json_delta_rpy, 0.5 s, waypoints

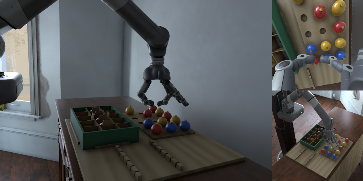R 684 -90 1071, 3 -1 -100, 97 -24 3, 13, tips 0 -19 158, 30 125 157, 0 17 160, -30 125 157. Base. Camera 261 -821 1277, 40 90 -17, 91 -40 5

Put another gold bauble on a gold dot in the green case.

{"arm": {"position": {"x": 43.5, "y": 0.8, "z": -20.3}, "rotation": {"roll": 0.3, "pitch": -0.5, "yaw": -2.9}, "grip": 0.09, "thumb": {"thumb_x": 0.0, "thumb_y": -0.1, "thumb_z": 0.1}, "index": {"index_x": 0.0, "index_y": 0.1, "index_z": 0.3}, "middle": {"middle_x": 0.0, "middle_y": 0.4, "middle_z": 0.0}, "ring": {"ring_x": 0.0, "ring_y": 0.0, "ring_z": 0.2}}, "base": {"forward": 0.2, "left": 0.0, "turn_left": 0.0}}
